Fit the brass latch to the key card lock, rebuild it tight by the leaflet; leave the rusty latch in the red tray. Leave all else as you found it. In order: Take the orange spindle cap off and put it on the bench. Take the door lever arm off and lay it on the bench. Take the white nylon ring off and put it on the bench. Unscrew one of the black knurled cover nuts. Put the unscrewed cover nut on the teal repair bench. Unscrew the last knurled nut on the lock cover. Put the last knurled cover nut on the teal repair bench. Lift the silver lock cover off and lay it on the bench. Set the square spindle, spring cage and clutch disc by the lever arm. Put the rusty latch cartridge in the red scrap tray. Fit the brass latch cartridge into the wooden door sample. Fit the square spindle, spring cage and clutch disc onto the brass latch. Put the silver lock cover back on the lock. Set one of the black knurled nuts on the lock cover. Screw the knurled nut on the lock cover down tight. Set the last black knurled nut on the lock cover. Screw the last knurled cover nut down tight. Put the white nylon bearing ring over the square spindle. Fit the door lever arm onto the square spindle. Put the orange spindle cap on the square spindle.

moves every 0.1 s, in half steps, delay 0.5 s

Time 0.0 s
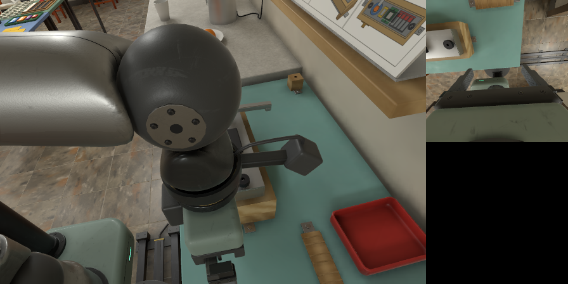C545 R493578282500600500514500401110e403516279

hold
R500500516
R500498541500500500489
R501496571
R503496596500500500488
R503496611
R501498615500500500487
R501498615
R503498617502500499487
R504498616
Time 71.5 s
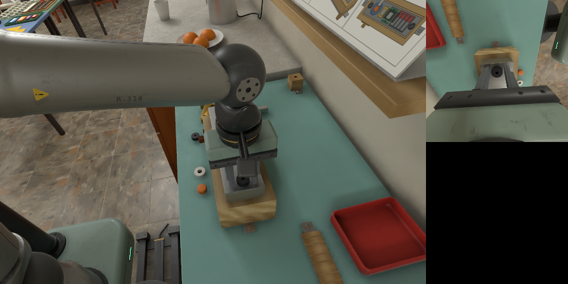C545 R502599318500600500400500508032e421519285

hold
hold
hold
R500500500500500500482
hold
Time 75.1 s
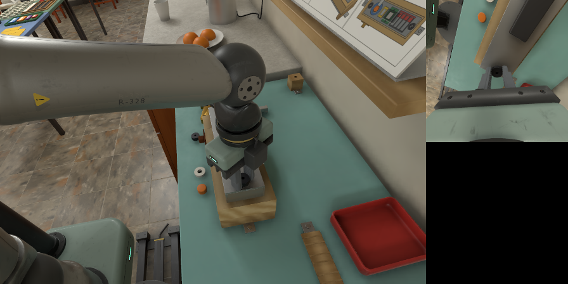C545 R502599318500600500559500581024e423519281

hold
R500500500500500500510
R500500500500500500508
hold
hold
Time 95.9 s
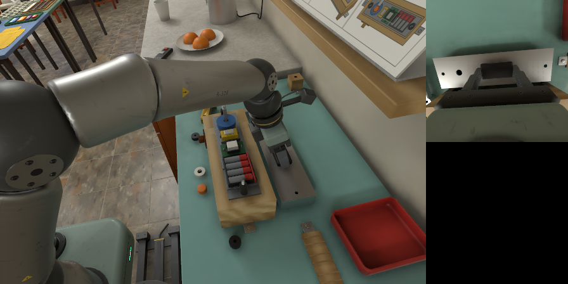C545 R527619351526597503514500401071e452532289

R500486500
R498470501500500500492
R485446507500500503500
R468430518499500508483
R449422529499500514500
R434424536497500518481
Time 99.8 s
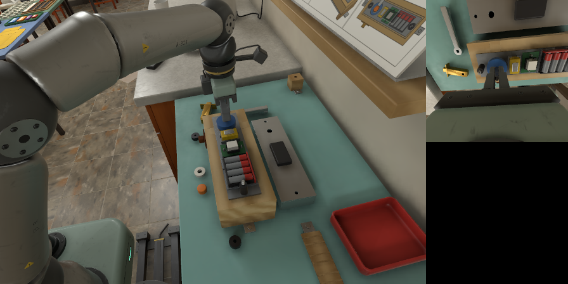C545 R496600368500600500514500401007e444528295

R506440545
R509466568
R510502588
R510534598
R509564593500502500500
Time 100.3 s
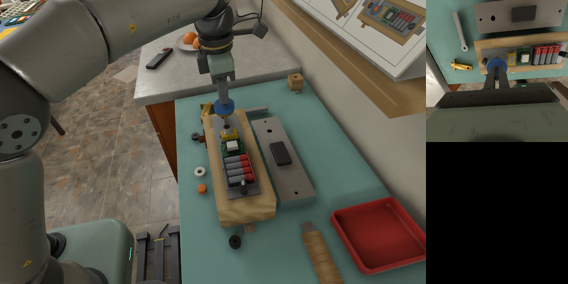C545 R496585369500600500514500401007e443528296

R509580580
R506578552e522538533
R502568527
R502544509
R501520502
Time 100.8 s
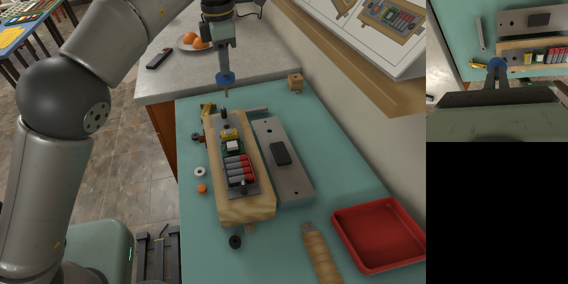C545 R498580389500600500514500401007e452539313

R500506500
hold
hold
hold
R500500497500488500500
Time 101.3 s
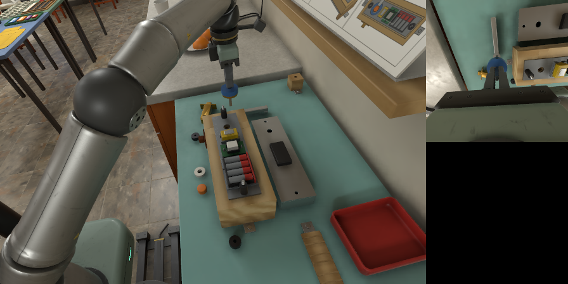C545 R499598401500600500513500401007e457548322

R500502497500478500500
R500510500500484500500
R500518500
R500520500
R499520498
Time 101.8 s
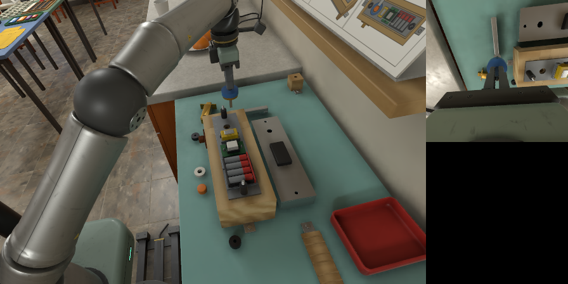C545 R499599401500600500514500401007e457548322

R500520500
R502518499
R500510500
hold
hold
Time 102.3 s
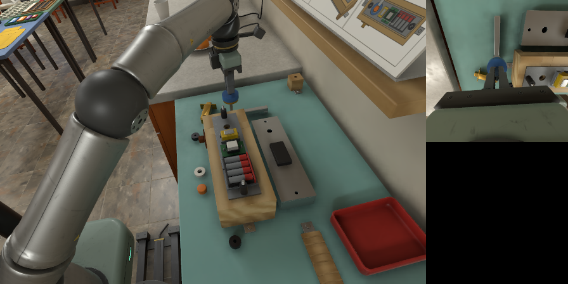C545 R499604401500600500523500403007e458548321

R500508500
R500516500
R500520500
R500516500
R500510500
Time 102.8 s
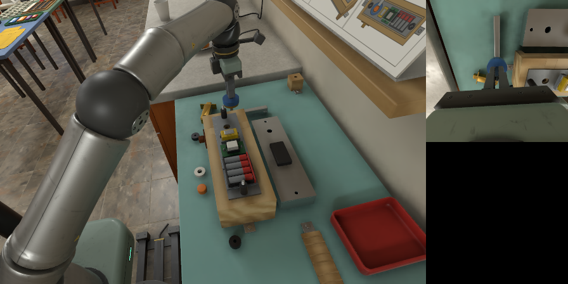C545 R499606401500600500523500403007e458548321

hold
hold
hold
R500502500500500500521
hold
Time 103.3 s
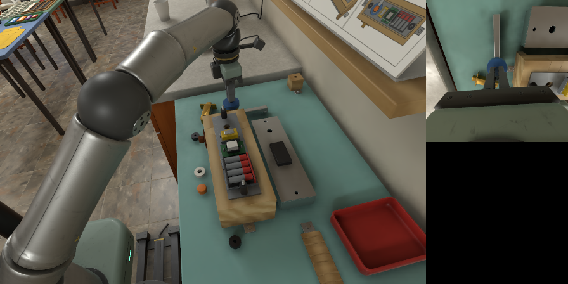C545 R499610401500600500523500403007e459549320

hold
hold
hold
hold
R500482500
R500462500
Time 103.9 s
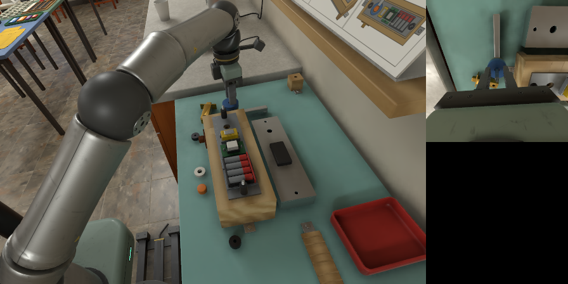C545 R499611401500600500523500403028e459549320

R500450500
R497448497
R490450485
R480456470500502500500
R465470441500504500500e475444435
R448484418500506500503e459428412
R441498406500508500500e441426409
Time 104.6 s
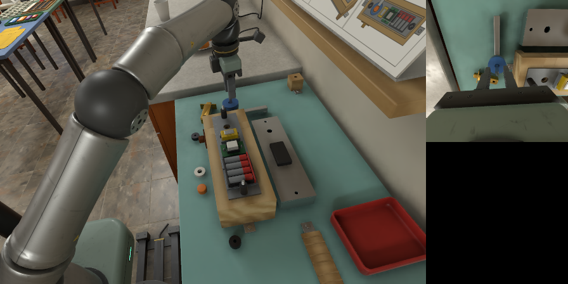C545 R499604401500600500523500403028e457548321

R440514407498508501505e430434418
R442530410498508501500e427446430
R448540418500506500500
R464544444500504500500
R482538471
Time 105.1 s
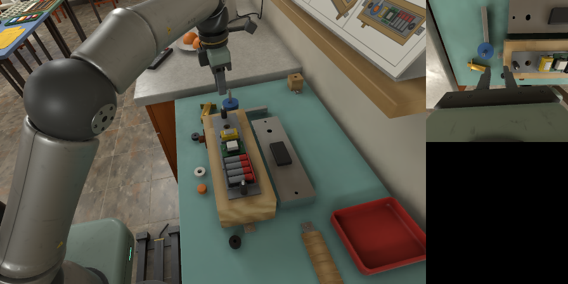C545 R492594389500600500520500402028e450536308

R494524489
hold
R500500500
hold
R500504500
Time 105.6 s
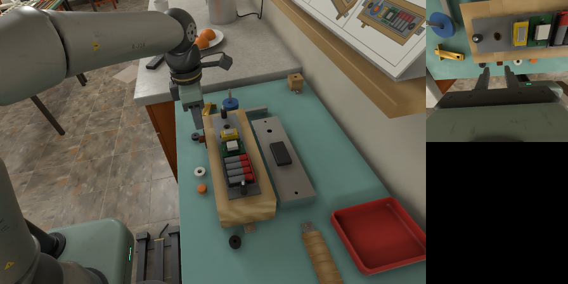C545 R477604367501600500514500401033e431522291

R500522500
R501540502
R501548502
R500544500
R500528500
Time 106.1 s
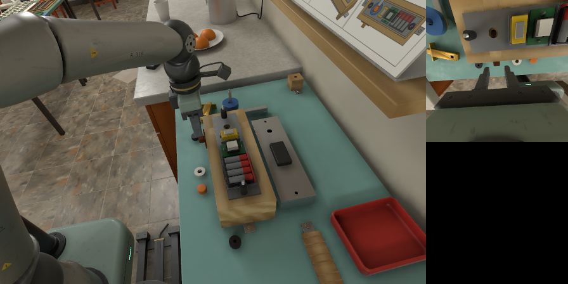C545 R477606366501600500514500401033e431522291

R500512500
hold
R500502500
R500500500498500501467
R500500500
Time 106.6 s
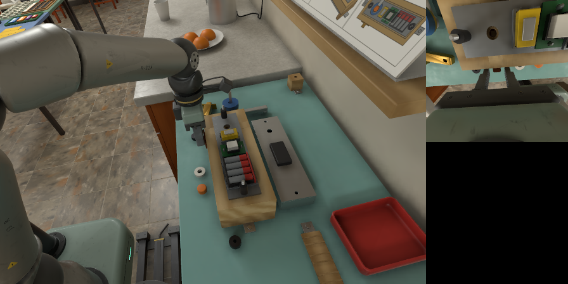C545 R477616366501600500514500401033e435524293

hold
hold
hold
hold
R476500496
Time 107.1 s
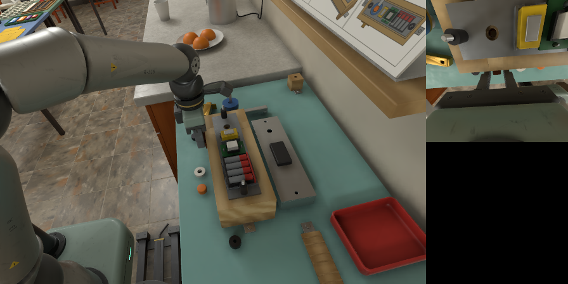C545 R477617366500600499514499401017e436524293

R452500492
R436500491501500502500
R433498490
R431498489
R439496488
R458486475
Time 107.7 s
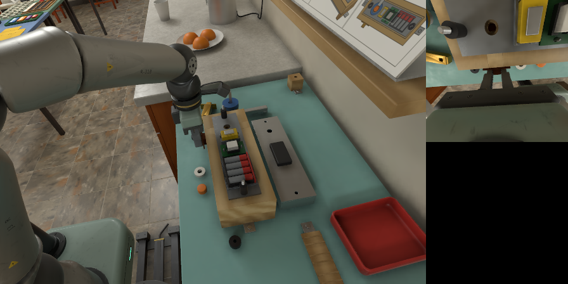C545 R471617365500600499514499401017e432523292

R482472456
R501458432
R510448411
R520446398
R529452396499498498500
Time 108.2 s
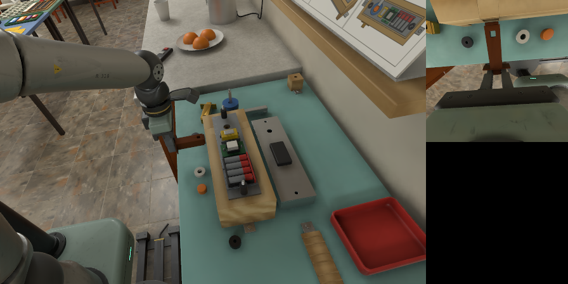C545 R455616361500600500514500401017e417518289

R536462396
R542468396
R550478397498498501500
R560488399
R572502405
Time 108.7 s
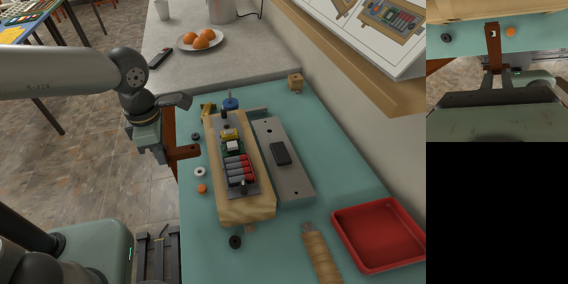C545 R459603337500600501515501401017e391517283

R578512413499498498500
R588524425
R596534440499498498500
R603540455499498498500
R606542468499498498500
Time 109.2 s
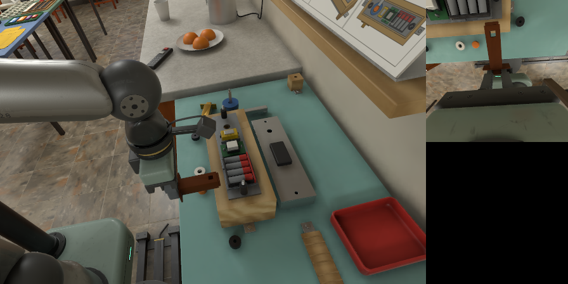C545 R471598313499600501516501401017e388517282

R608542481499498498500
R612540491
R615534501500498497500
R617530507e611544487
R618522512
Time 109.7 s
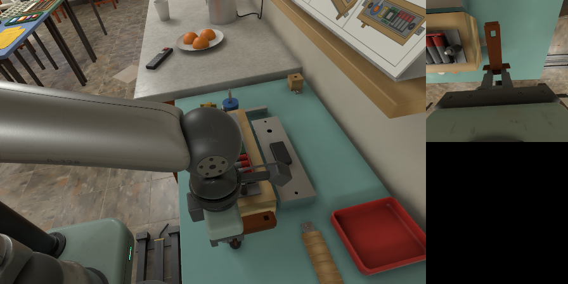C545 R495606295499600500518500402017e409517280

R618514515499498498500
R615506520
R609500519
R586500517
R559504512
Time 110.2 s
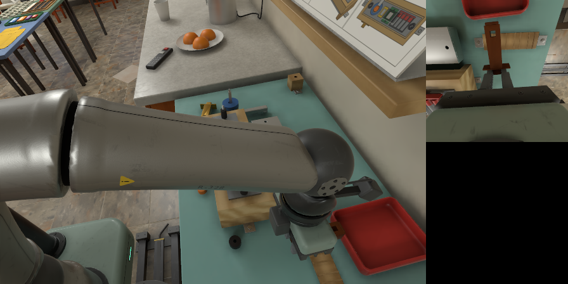C545 R526615294499600500519500402017e440525276

R529502507
R510500502
hold
R500500500
R500502500
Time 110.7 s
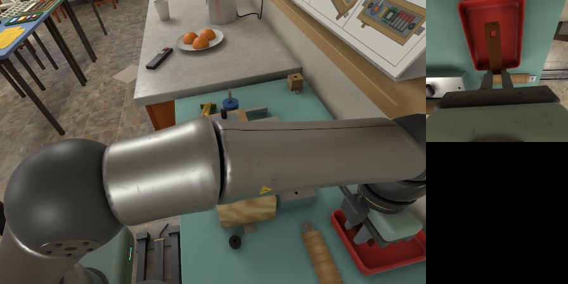C545 R553616298499600500520500402017e465541278

R498514501502500499500
R498528501
R500536500
R502538499
R502530499
R500520500
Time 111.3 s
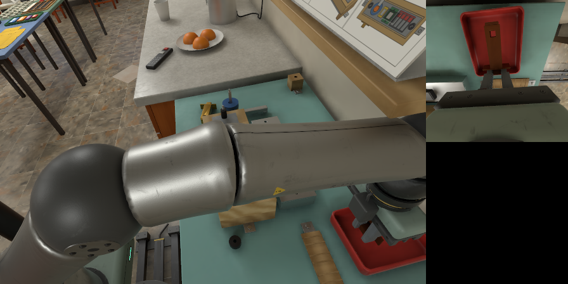C545 R555617298500600500520500402017e468544279

R500510500
R500506500500500500516
hold
hold
hold
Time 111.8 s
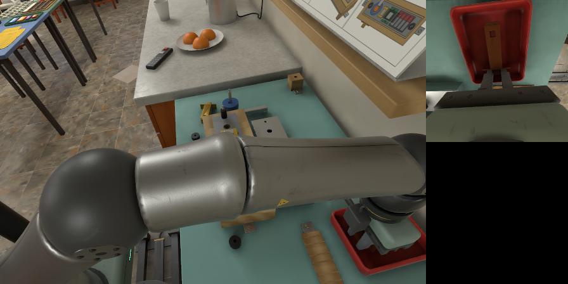C545 R555626298500600500520500402017e469545279

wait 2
R500470500
R497444497
R483452486
R466474468
R438484453500496500500
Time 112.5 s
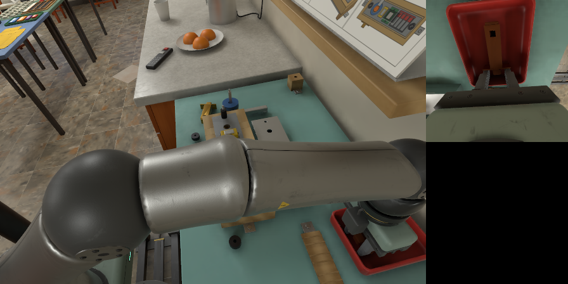C545 R555627298500600500520500402033e470546279

R412486446500490500500
R396482458500484500500
R390476479500482500500
R389466506498480501500
R393458528500478503500
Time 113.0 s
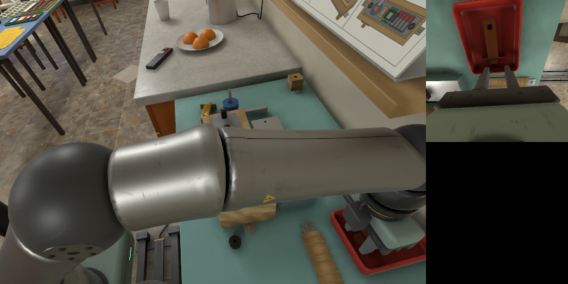C545 R551618295500600500520500402033e464541277

R405454552500476503500
R416452568501476502500
R428452582500474500500
R437454593498474501500
R447456600500474503500
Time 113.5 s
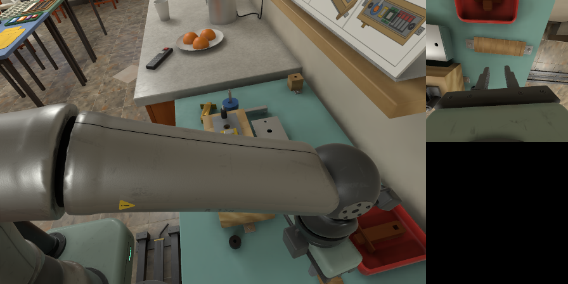C545 R524612287501600500534500406033e439524274

R454458602501474502500
R462464606501472502500
R466470610501472502500
R472476614500472500500
R473480615500472500500
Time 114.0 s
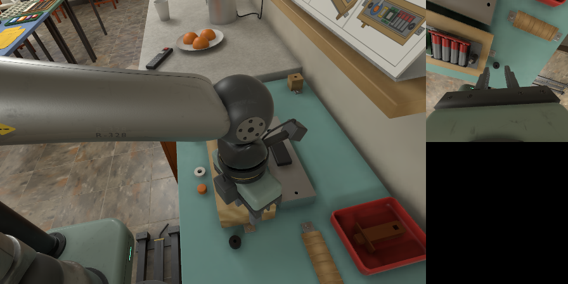C545 R502600306501600500555499416033e418518280

R477488617501472502500
R481498616501474502500
R483506618500474500500e569524537
R485512618502474499500
R486520615502474499500
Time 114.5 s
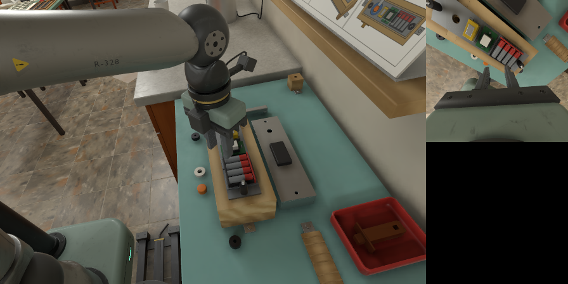C545 R491590339500600500577499436033e421519285

R484528616500476500500
R487536614500478500500
R488544608503478500500
R485552605503480500500
R487558604502482499500
